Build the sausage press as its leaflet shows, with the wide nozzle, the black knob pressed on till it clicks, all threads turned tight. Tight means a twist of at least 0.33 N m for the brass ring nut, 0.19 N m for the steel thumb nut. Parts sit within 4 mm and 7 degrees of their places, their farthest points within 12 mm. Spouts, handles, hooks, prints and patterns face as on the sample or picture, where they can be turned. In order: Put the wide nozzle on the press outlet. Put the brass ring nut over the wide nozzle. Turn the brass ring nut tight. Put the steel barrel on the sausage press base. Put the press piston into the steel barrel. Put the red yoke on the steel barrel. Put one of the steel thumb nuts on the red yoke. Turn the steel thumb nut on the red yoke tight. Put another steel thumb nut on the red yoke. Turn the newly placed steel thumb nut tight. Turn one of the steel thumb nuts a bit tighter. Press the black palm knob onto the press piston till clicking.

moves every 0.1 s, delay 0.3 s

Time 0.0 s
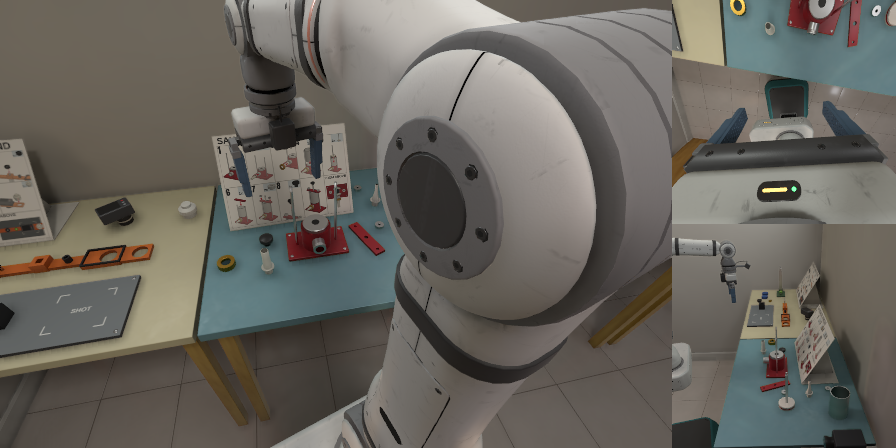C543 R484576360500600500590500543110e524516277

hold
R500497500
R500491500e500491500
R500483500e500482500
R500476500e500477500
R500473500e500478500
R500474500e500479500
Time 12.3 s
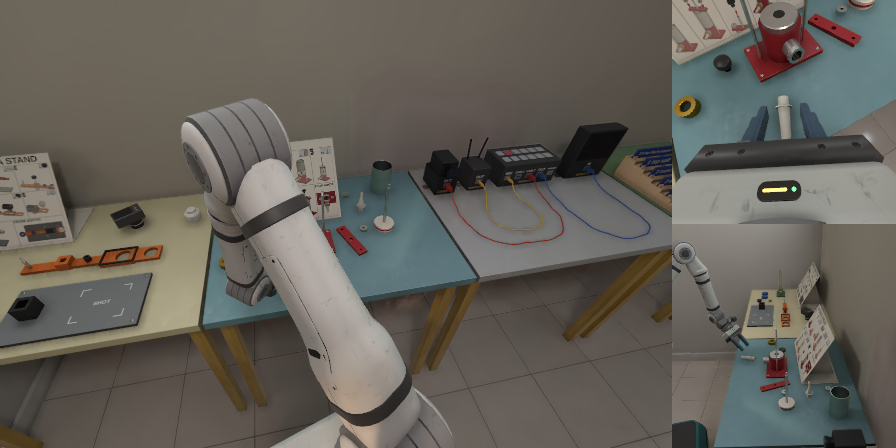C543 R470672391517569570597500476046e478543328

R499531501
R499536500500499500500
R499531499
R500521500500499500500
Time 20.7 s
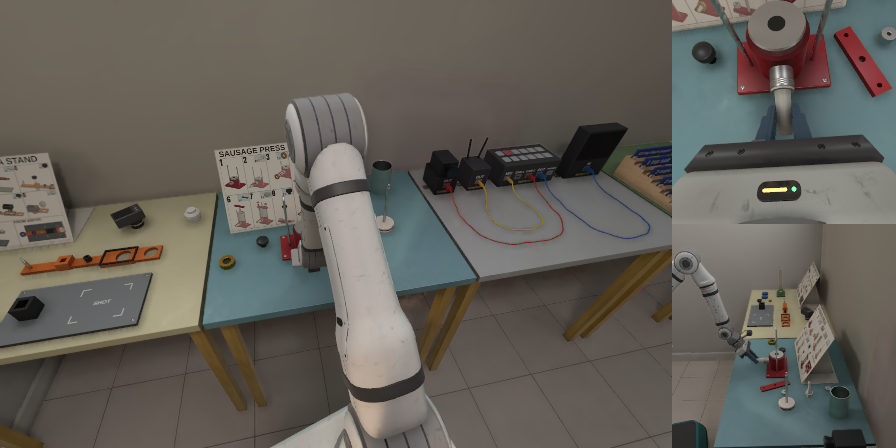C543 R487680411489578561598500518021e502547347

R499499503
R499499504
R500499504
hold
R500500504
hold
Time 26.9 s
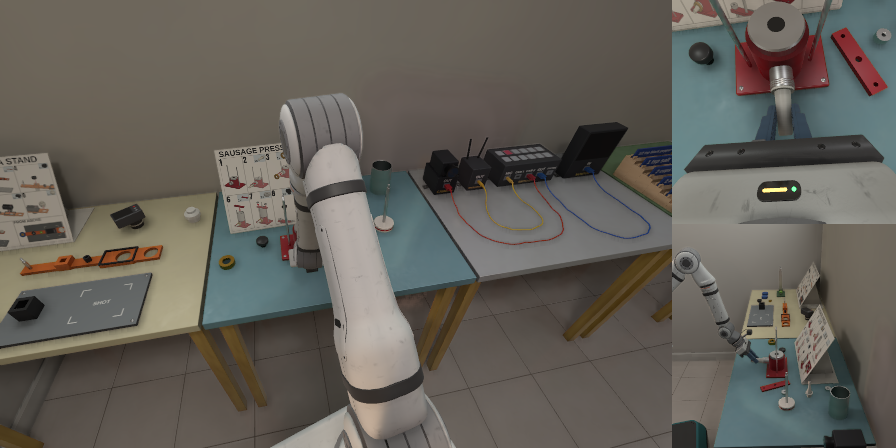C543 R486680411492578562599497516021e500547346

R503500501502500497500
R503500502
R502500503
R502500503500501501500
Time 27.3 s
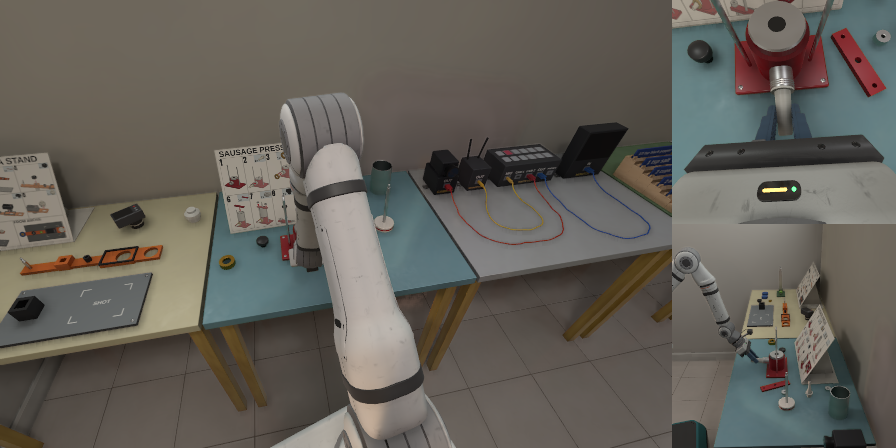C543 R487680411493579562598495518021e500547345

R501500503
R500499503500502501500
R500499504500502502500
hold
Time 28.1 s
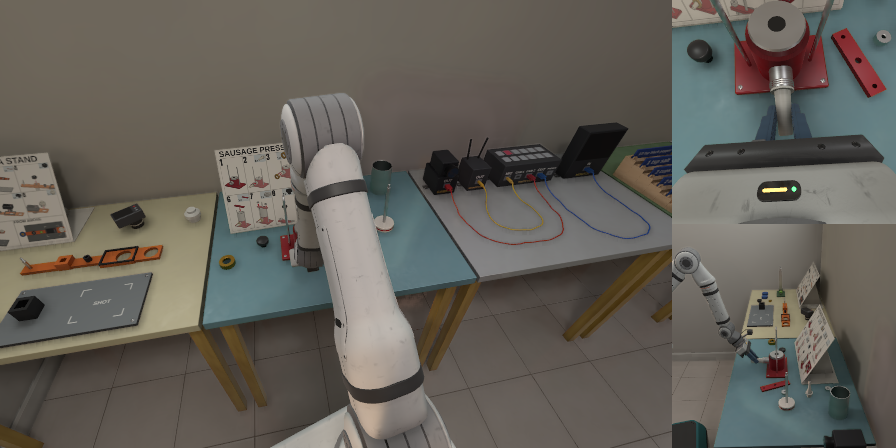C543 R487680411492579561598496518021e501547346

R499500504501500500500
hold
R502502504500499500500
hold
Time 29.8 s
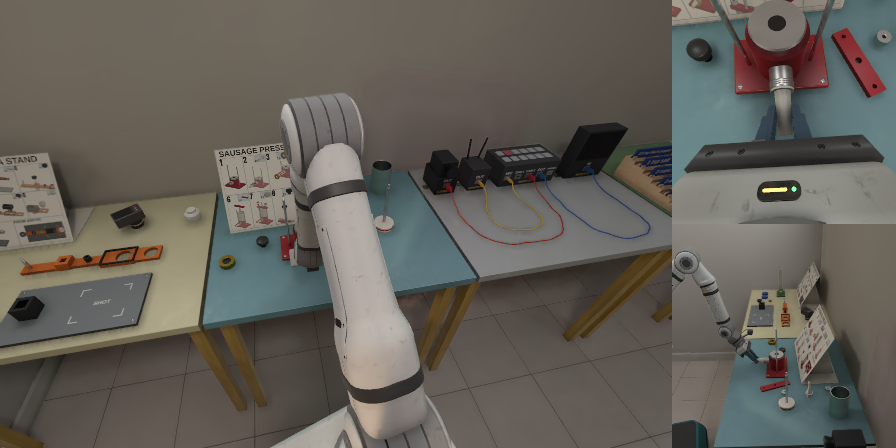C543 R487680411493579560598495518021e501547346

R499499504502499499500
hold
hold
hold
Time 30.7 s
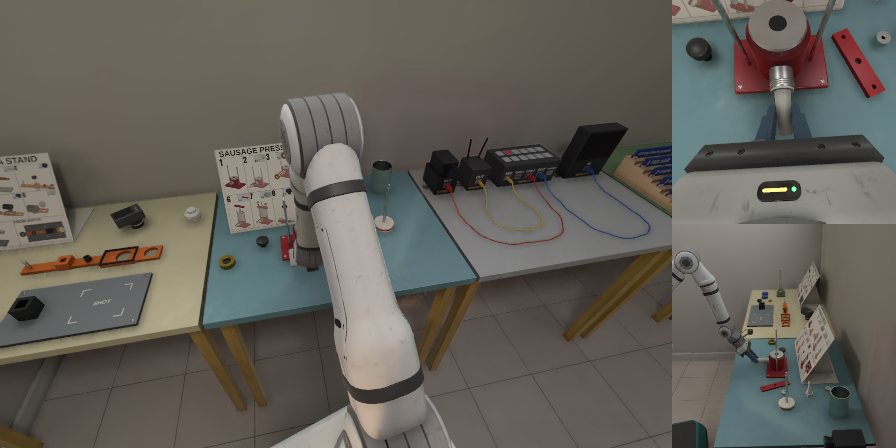C543 R487680411493579560598495519021e501547346

R502493505
R502494505
R501496505502501501500
R500498504
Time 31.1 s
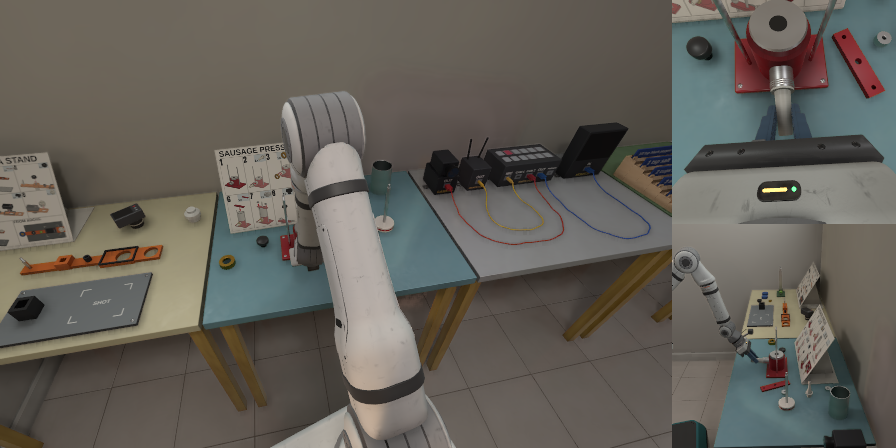C543 R487680411493580560598494519021e501546345

R499500504502501502500
R498501504
R498502503
R497502503
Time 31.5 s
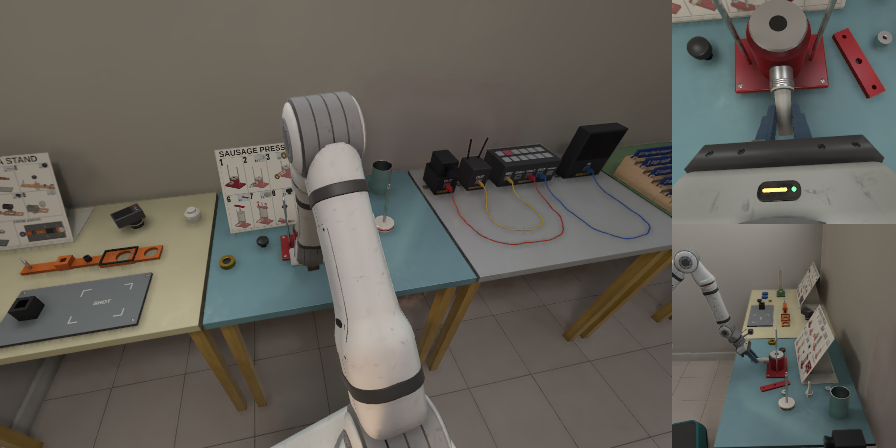C543 R487680411492580560598495519021e501547346

R498502503501500500500
R498501503
hold
R499501504
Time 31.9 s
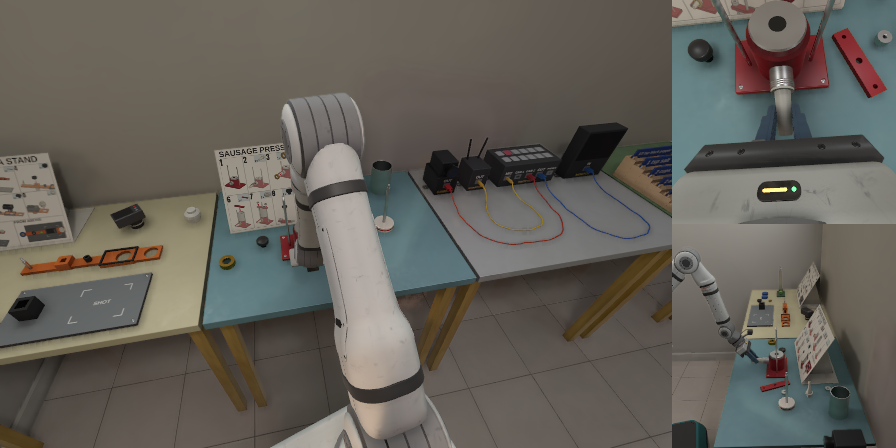C543 R486680411492579561598496518021e500547346

R500501504
R501501504500500499500
hold
R502502504
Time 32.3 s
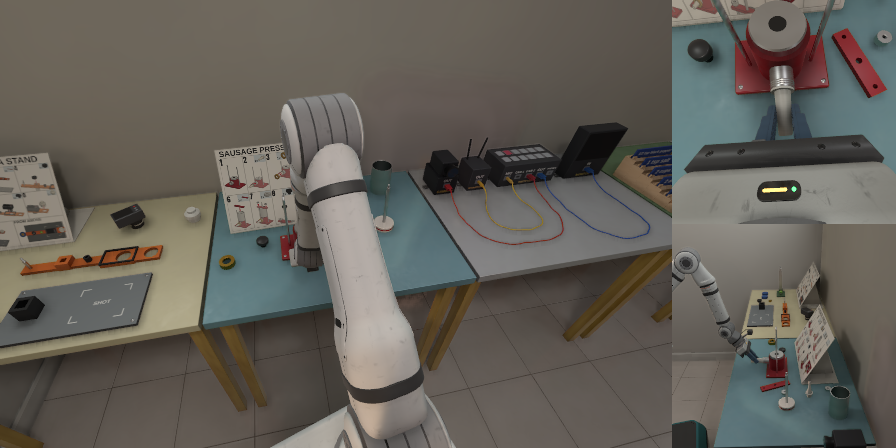C543 R487680411492579561598496518021e501547346

R503502504501500500500
R504503504
R505503504
hold
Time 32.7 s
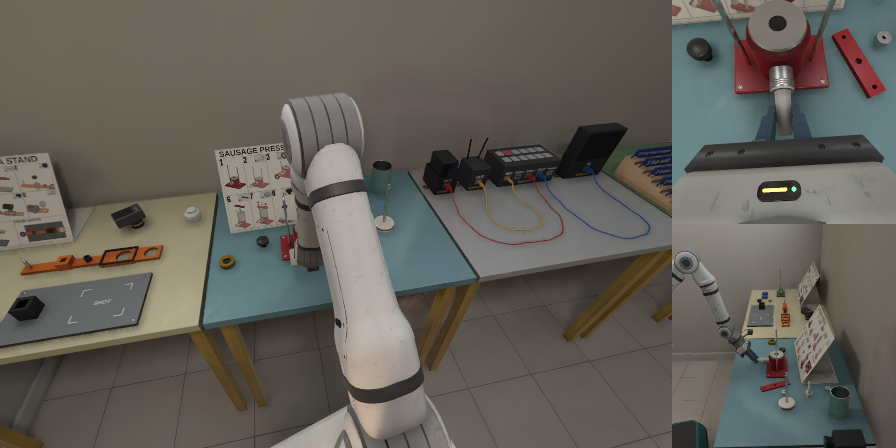C543 R487680412492579561598495519021e501547346

R503503504500502501500
R501501504500503502500
R499500504499502502500
R497499503499501502500
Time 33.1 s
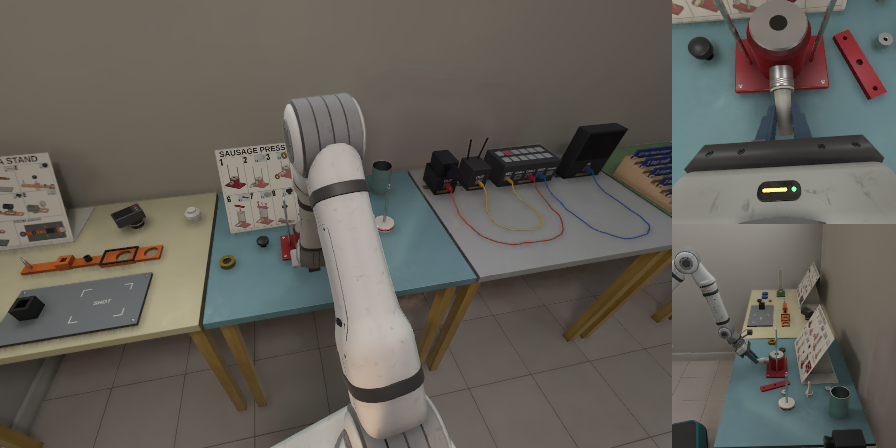C543 R487680411491579561598496520021e502547347

R497499503500501502500
hold
R499500503502499500500
R499500504502499499500
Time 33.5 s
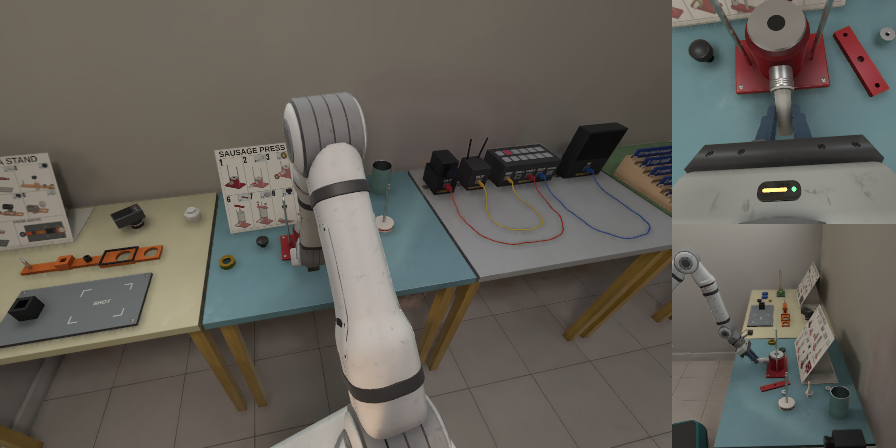C543 R487680411491580560598498518021e501547346

R499500504501500498500
hold
R500500503
R500499504502500500500
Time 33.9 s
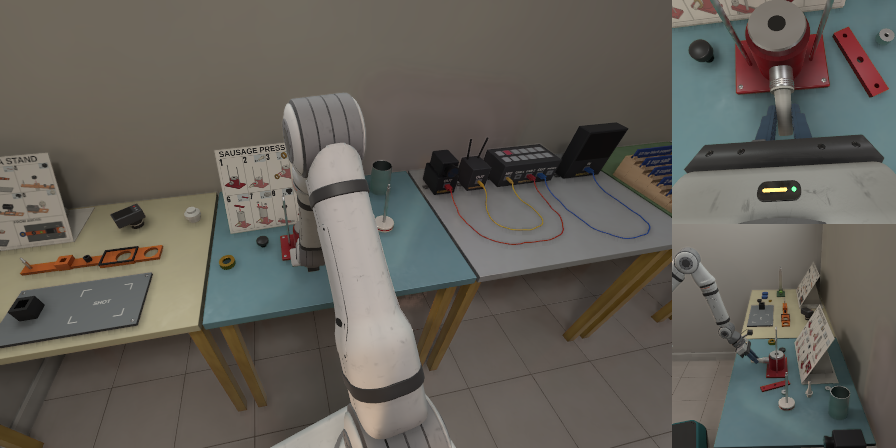C543 R487680411492579560598496518021e501547346

hold
hold
R500500504501500500500
R500501504
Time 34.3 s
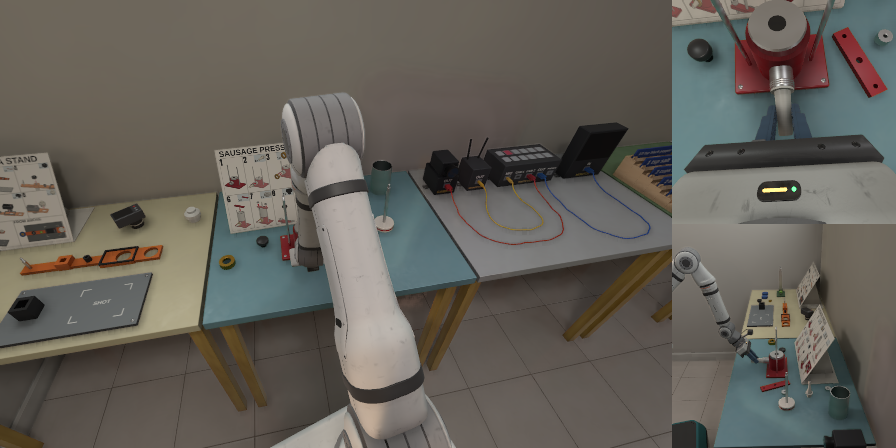C543 R487680411492579560598496518021e501547346

hold
R501502503
R500503503
R500505504
hold
R499506503
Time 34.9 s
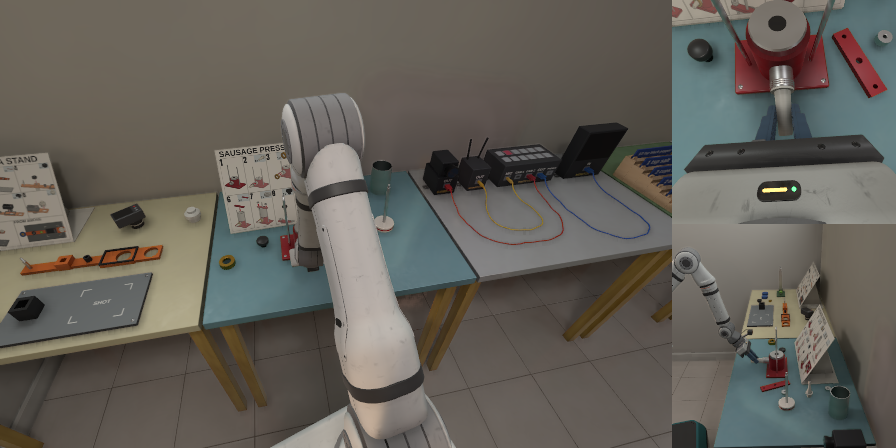C543 R487680411492579561598496518021e501547346

hold
R498505503
R498503503
R498501503
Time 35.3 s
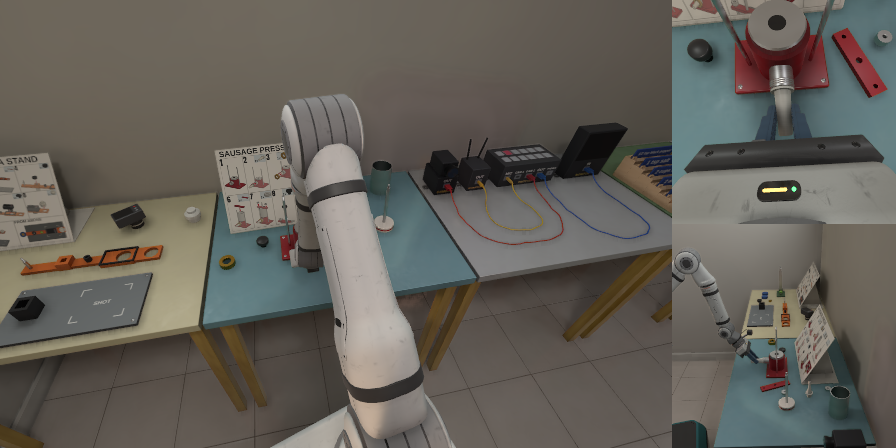C543 R487681412492578562598496518021e500548347

R499499503
R499498503
R500497503501499499500
R499499504
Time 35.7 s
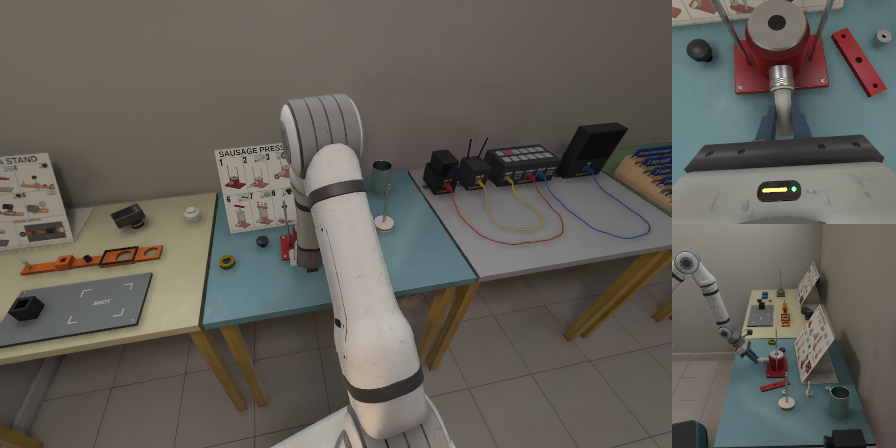C543 R487680411493579561598496518021e501547346

hold
R499500504
hold
hold
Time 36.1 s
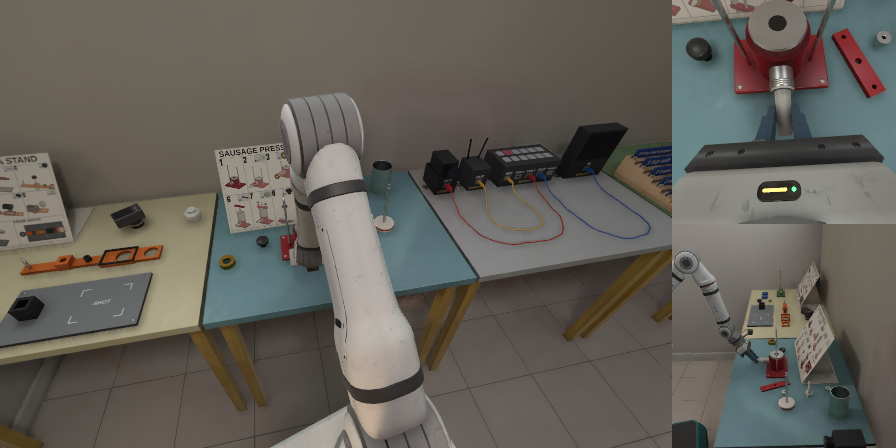C543 R487680411493579561598495518021e500547346

hold
hold
hold
hold
R499500502500500500525
R499499502501500500500
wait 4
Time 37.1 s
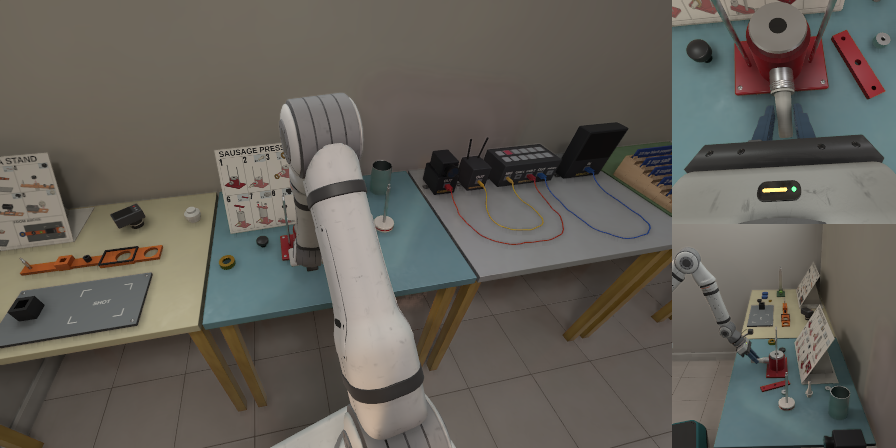C543 R487680412493579561598494518036e500547346

R500489496
R499478492499499500500
R493476491497494499500
R485482494495489497500
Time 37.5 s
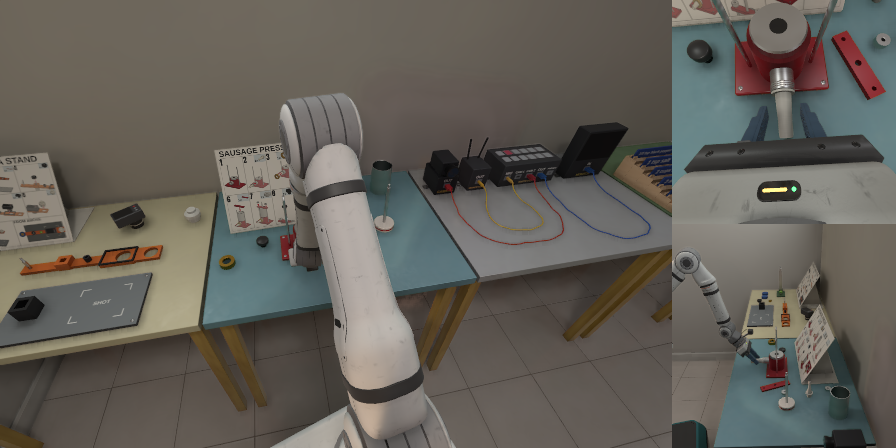C543 R487679411493579561598494518046e501546344

R479492498493485496500
R477499500492483495500
R478502500492483494500
R478502500492483493500
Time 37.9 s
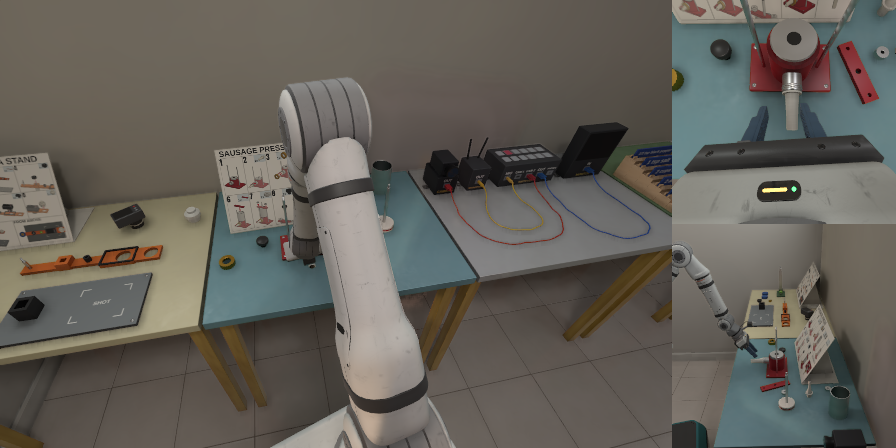C543 R481671409488583555594493532046e502540338

R478502500493483493500
R479502501494483493526
R479502501494483492500
R479502500494483492500
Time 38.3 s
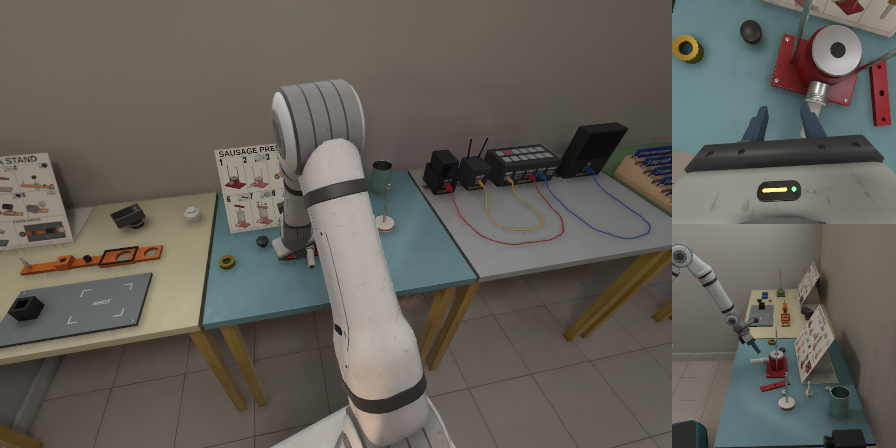C543 R472672409484590541582489556046e499541339

R480501500494483492500
R481501501495483492500
R482502501495483491500
R482502501495484490500
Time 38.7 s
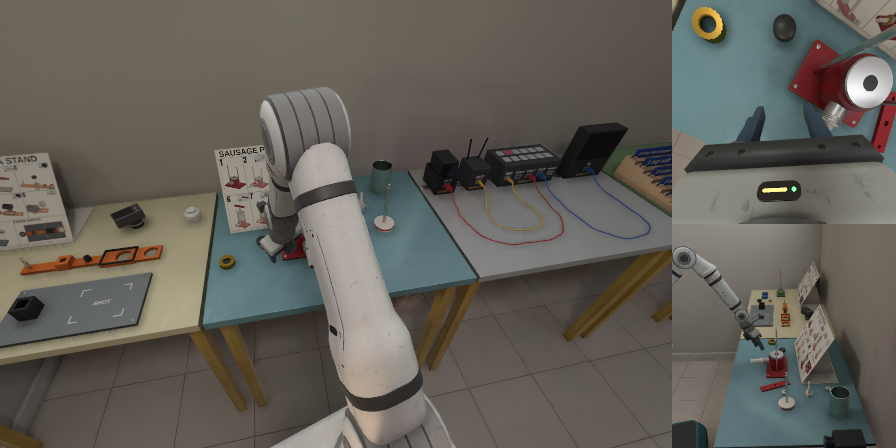C543 R463673409486595529565486575065e495544340

R482502501496484490500
R482501501496484489500
R483501501496484489500
R483501501497484489500
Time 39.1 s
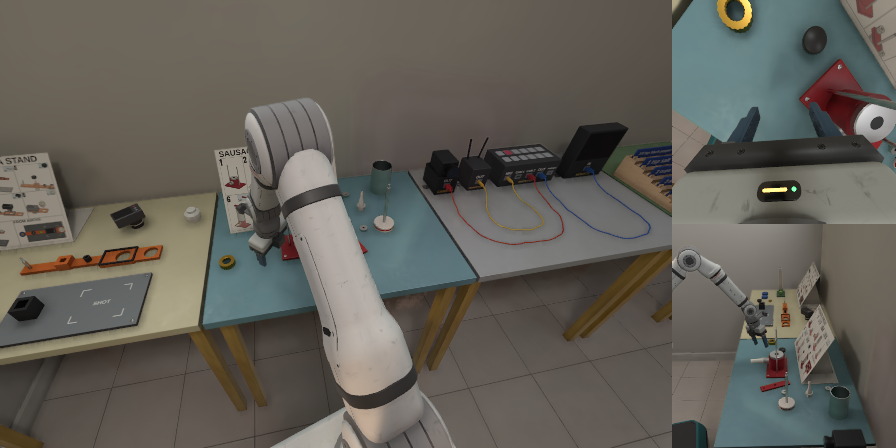C543 R456674410494598520542485589072e489549342

R483502501497485488500
R482501502497485487500
R483501502497485487500
R483501502498486487500
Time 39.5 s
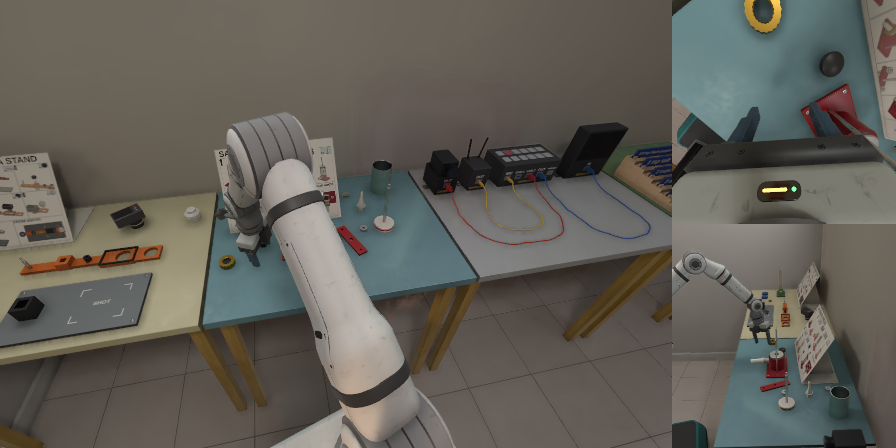C543 R449674410506599515518485597072e481555344

R483500502498486487500
R482500503499487486500
R482500504499487485500
R482501503499487485500
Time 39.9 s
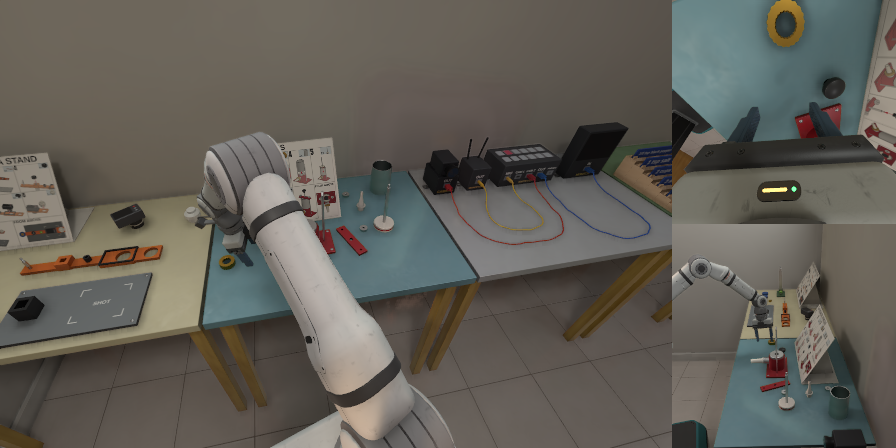C543 R441674411522597514494487599072e472562344

R482500503500488484500
R481500504501489484500
R479500504501490483500
R479500505502491483500
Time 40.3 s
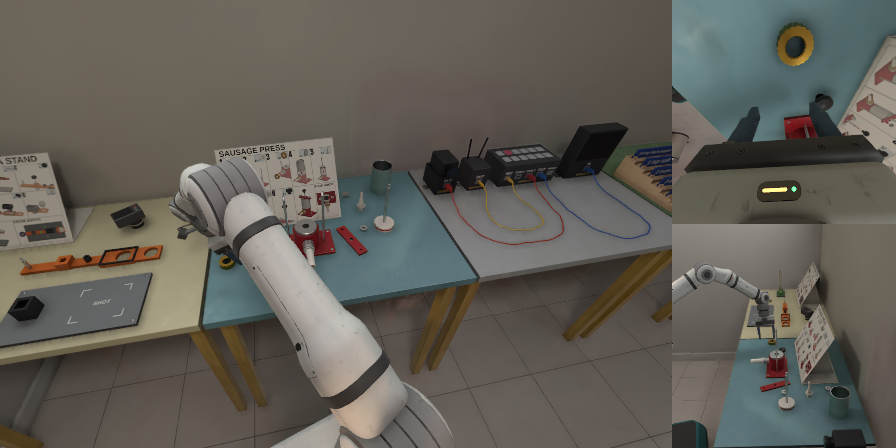C543 R434674413541590518474493596072e463573344

R480499505503492485500
R483499504503494487500
R488499502503496491500
R493500501502498495500
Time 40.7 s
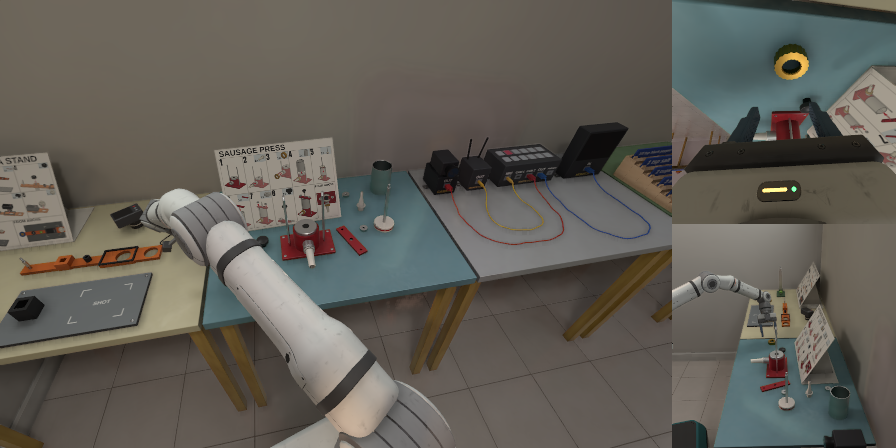C543 R425674415558577526460498592072e453590342

hold
hold
hold
R498509502
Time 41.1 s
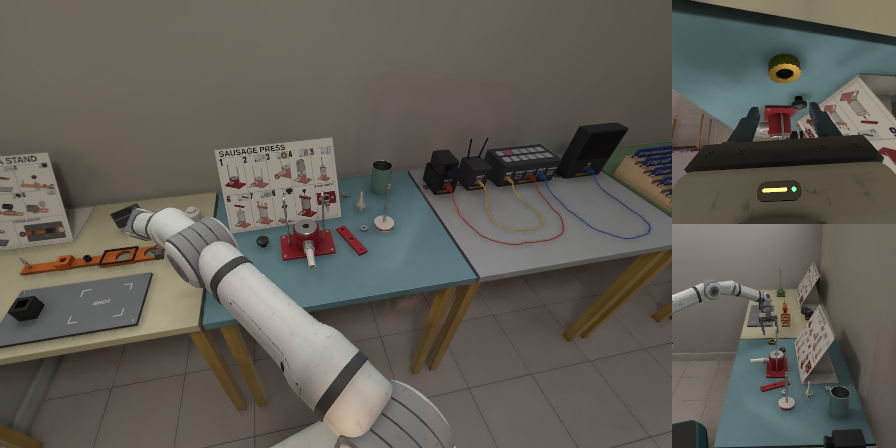C543 R421674416563571530457500590072e449598341

R497519503500500499500
R498528502
R499528501
R500523500501500500500
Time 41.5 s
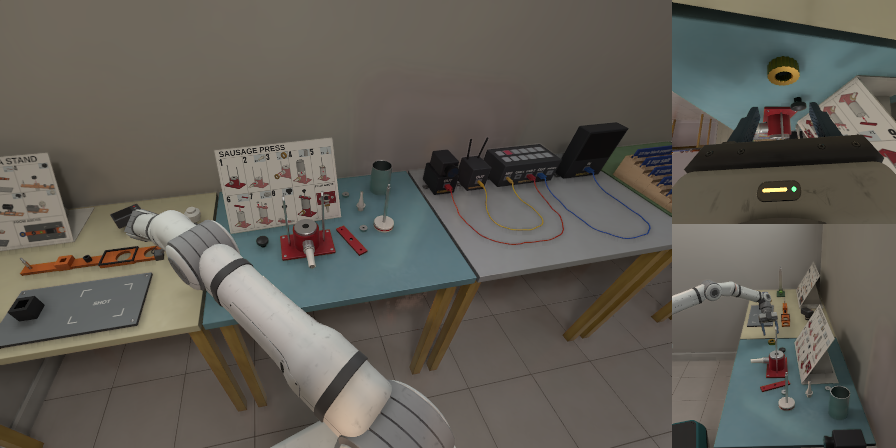C543 R420678417564571530457500590072e448603342

R500516500
R500508500
hold
hold
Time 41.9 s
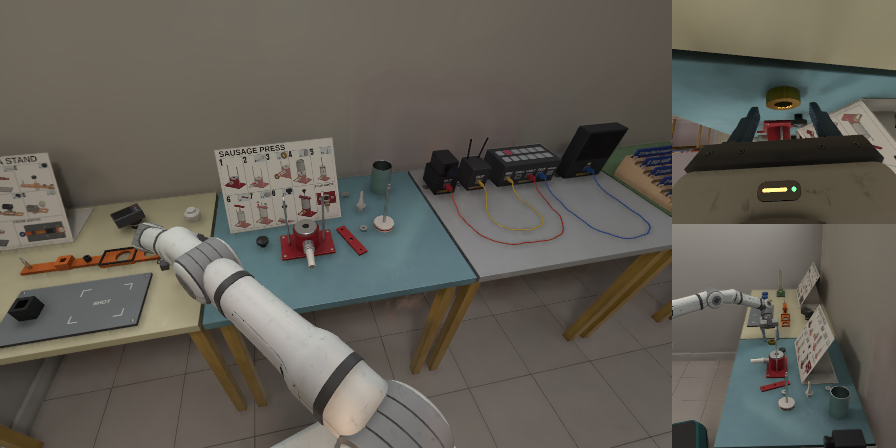C543 R420687417564570531457500590072e448612342

R500499500500500500460
R500499500500500500460
R500500500500500500460
R500500500500500500460
R500500500500500500460
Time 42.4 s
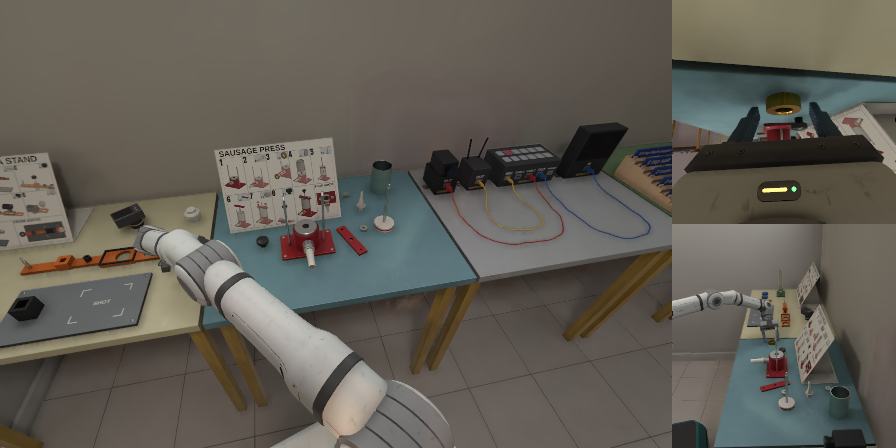C543 R420688417564570531457500590067e448613342

R500499500500500500490
R500499500500500500490
R500499500500500500490
hold
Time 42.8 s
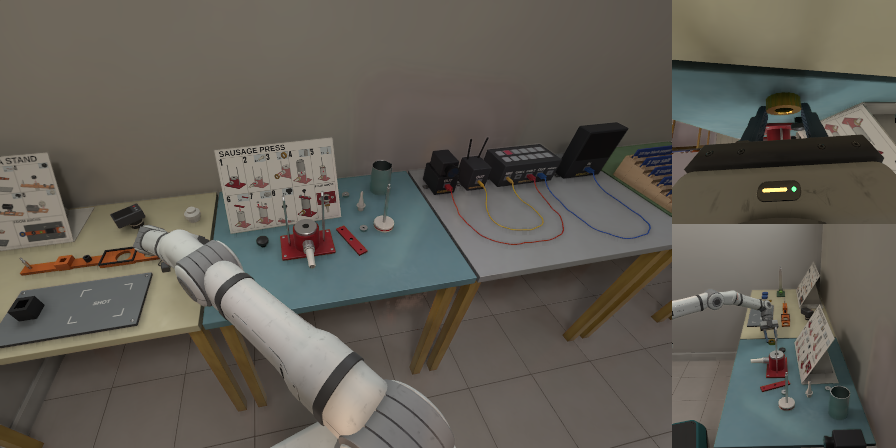C543 R420688417564570531457500590048e448613342

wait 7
R501487499499500501500
R504476497498500503500
R512476491497502508500
R520485484495504514500
R523490482495506518500
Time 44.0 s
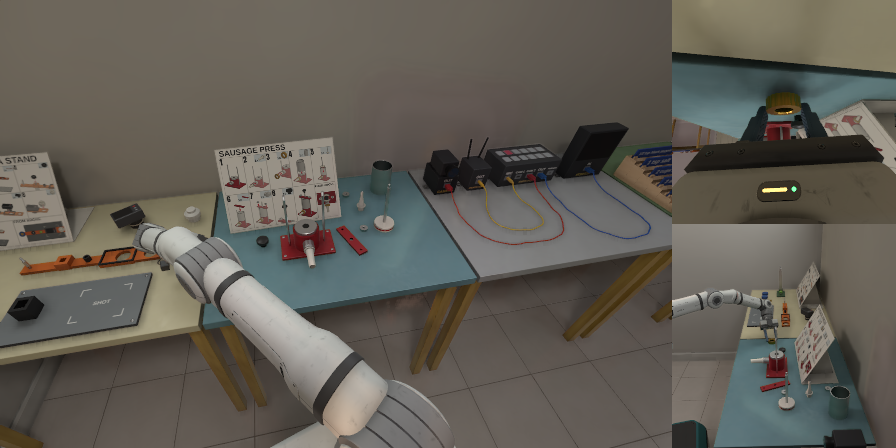C543 R421683417563572530457500590048e449606342

R523490483496508519500
R520492483497509518500
R519492485499510517500
R518492486500511517500
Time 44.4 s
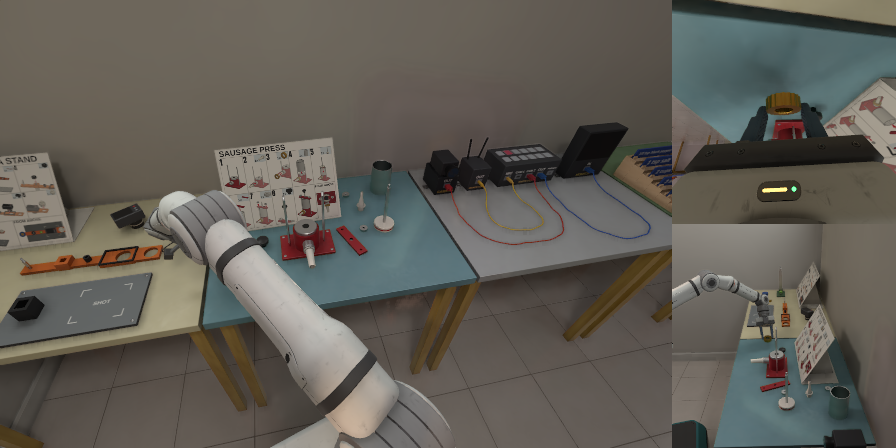C543 R429679410546586522464496593048e457578342

R518492487500511516500
R517492487501512516500
R517492488502513516500
R517491488502513515500
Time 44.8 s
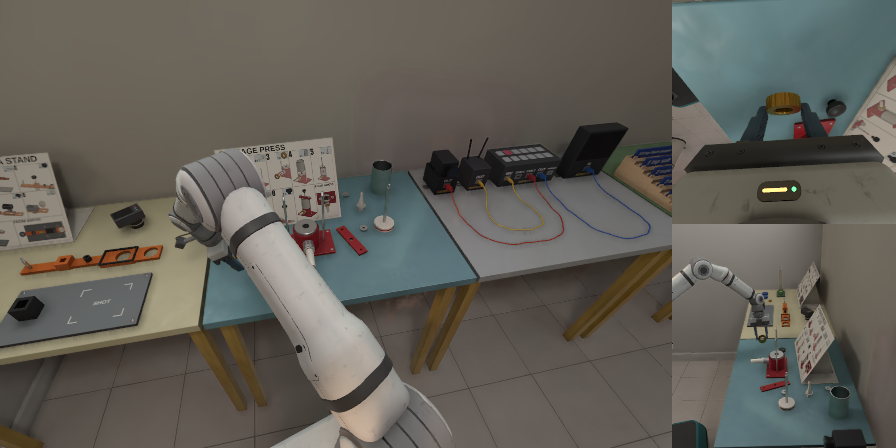C543 R437676404526595516481489597048e468561340

R517491488502513514500
R516492489503514514500
R517492489503514514500
R517491490503514513500
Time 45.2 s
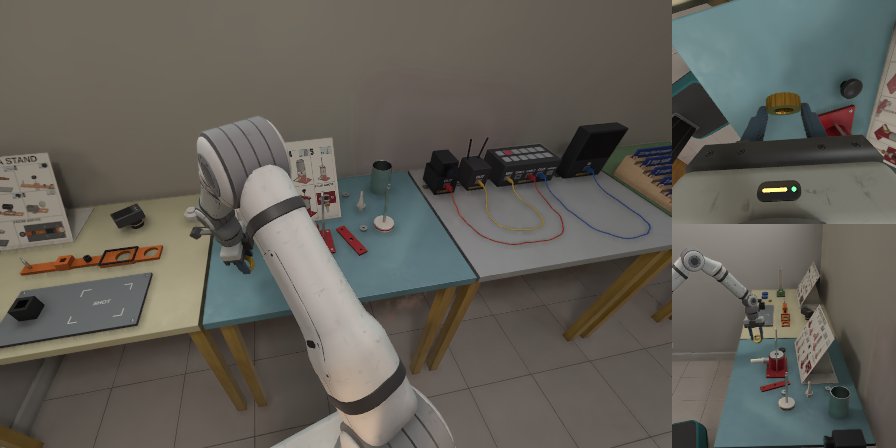C543 R444673398507598516502484599048e479549337

R517491490504515512500
R517491490505515512500
R518492490505515512500
R518493492505515511500
